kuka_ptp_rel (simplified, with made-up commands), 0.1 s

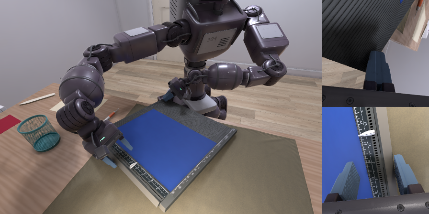R joints 25 88 0 74 113 -78 -33, 623 -624 76, 26 40 -88, 40 -87 -28, 57. L joints 93 2 -81 100 44 -41 103, 341 -354 18, -15 -81 -57, -33 -50 80, 0. Torso joints 141. Camera 949 -585 491, -74 24 -63, 36 93 -7

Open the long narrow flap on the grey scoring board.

R: PTP_REL {A1 0.66, A2 0.08, A3 -0.66, A4 -0.02, A5 -0.40, A6 -0.22, A7 0.29}
R: GRIP(56.4)
L: PTP_REL {A1 0.02, A2 0.04, A3 0.06, A4 0.11, A5 0.02, A6 -0.07, A7 0.03}
